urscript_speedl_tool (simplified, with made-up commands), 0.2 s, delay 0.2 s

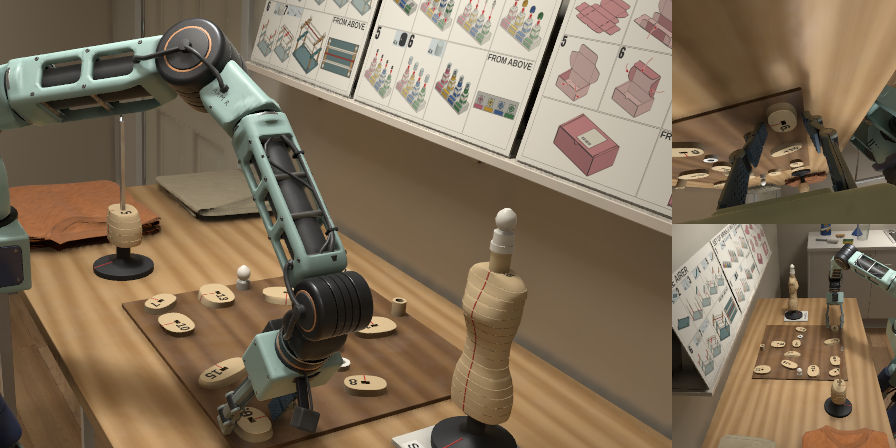R -65 600 939, -31 81 50, -85 0 -53, 62. Base. Camera 634, 2 33 94, 100 -7 0

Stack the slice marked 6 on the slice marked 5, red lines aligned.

speedl(in_tool([0.000, 0.000, 0.000, 0.00, 0.00, 0.00]), a=5)
rq_move(180)
set_base([0.000, 0.000, 0.00])
